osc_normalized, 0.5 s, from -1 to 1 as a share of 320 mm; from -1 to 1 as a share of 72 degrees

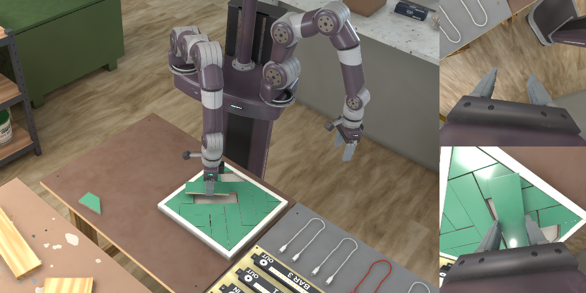R 360 80 61, -1 -1 -100, -90 -44 1, 51. L 108 469 212, 0 0 -100, -78 -62 0, 66. Base. Camera 1523 605 1382, -69 -29 -66, -44 90 6

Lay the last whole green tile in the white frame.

[0.009, 0.093, -0.035, 0.003, -0.004, 0.045, 0.04, 0.000, -0.001, 0.001, 0.000, 0.000, 0.000, -0.40, 0.000, 0.000, 0.000]
